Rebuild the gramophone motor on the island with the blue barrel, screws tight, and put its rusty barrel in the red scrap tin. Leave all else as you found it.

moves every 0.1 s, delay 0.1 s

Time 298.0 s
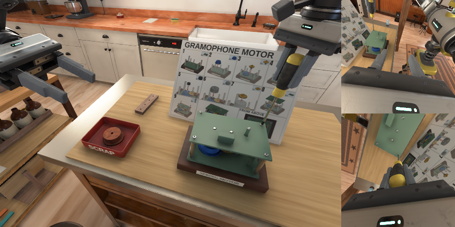C541 R567549328498600500491500600029e597499262 L462540309589535470468500405059e377535265 E518541

R499503500500561500500
R499504501500560501500
R500503501500556501500
R500499501500536501500
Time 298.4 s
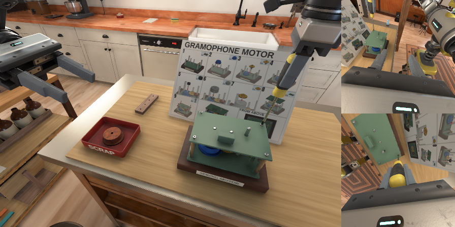C541 R567549328498600502561500579029e596495261 L462539309589535470468500405059e377535265 E518541

R499495500500510500500
R499494500500478500500
R500496500500453500500
R501500500500442500500
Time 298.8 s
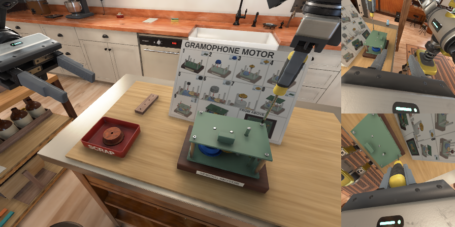C541 R567547328497600501531500595029e596496261 L462539309589535470468500405059e377535265 E518541

R500501500500440500500
R499500499500440500500e501506504
R500499499500440499500
R500500500500440500500
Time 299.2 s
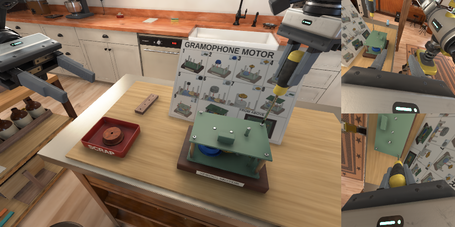C541 R567547328498600499455500589029e597499263 L462539309589535470468500405059e377535264 E518541

R500500500500440500500
R500500500500440500500
R500500499500440500500
R501500500500440500500
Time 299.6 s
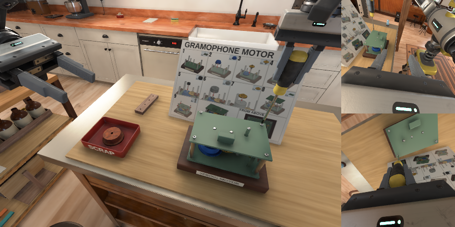C541 R567547328500600497400500510029e597503265 L462539309589535470468500405059e377535264 E518541

R501500500500440500500
R500500500500440500500e501503501
R500500500500440500500
R500499500500440500500
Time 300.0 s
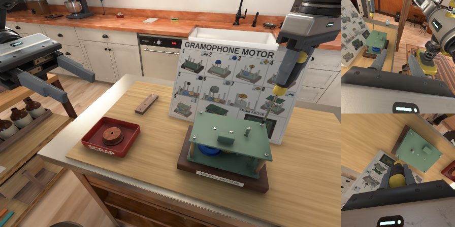C541 R567547328501600498422500437029e598505265 L462540309589535470468500405059e377535264 E518541

R501500500500440500500
R500501501500440500500
R500500500500440500500
R500500500500440500500e503503499
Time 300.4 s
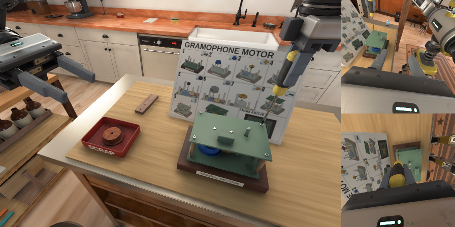C541 R567547328503600500500500400029e599508266 L462540309589535470468500405059e377535264 E518541

R500500500500440500500
R500500500500439500500
R500501500500443500500
R500504500500465500500
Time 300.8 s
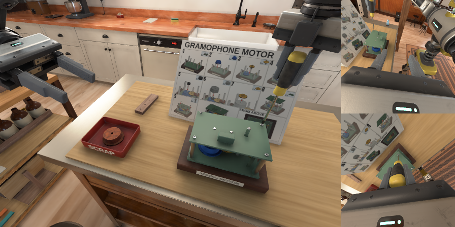C541 R567548328501600502577500436029e600510266 L462540309589535470468500405059e377535264 E518541

R500507501500491499500
R500505500500523500500
R500504500500547500500
R500504500499558501500e497494500
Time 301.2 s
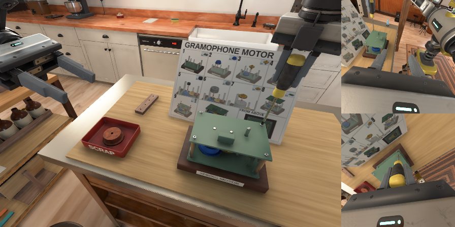C541 R568549328502600502560500420029e600511266 L462540309589535470468500405059e377535265 E518541

R500504500499561501500
R499504499500561500500
R499504499500561500500
R500504500499561501500
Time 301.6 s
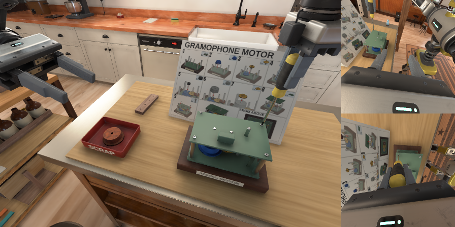C541 R568549328503600500465501406029e599508266 L462540309589535470468500405059e377535265 E518541

R500504500499561501500
R499504500499561500500e498494499
R499504500500561500500e498493498
R499504500500561501500e499495498
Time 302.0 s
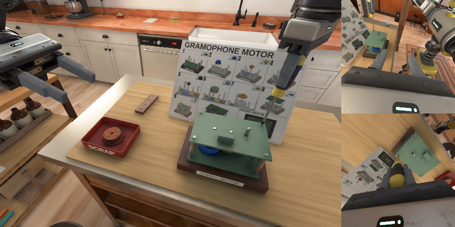C541 R568549328501600498405501469029e598505265 L462540309589535470468500405059e377535265 E518541

R499504500500561501500e500496498
R499504500500561501500e500495498
R499504500500561501500
R499504500500561501500
